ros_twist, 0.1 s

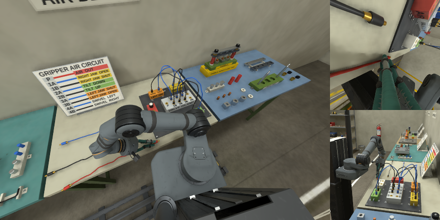R 251 179 20, 14 -72 -68, 91 -16 37, 12. Base. Head -13 55. Camera 10 153 708, 56 -13 -82, -22 -98 0

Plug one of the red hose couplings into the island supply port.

twist: {linear: {x: 0.000, y: 0.000, z: 0.000}, angular: {x: 0.00, y: 0.00, z: 0.00}}
gripper: {position: 0.000}
cmd_vel: {linear: {x: 0.000, y: 0.000}, angular: {z: 0.00}}
head: {pan: 0.00, tilt: 0.00}
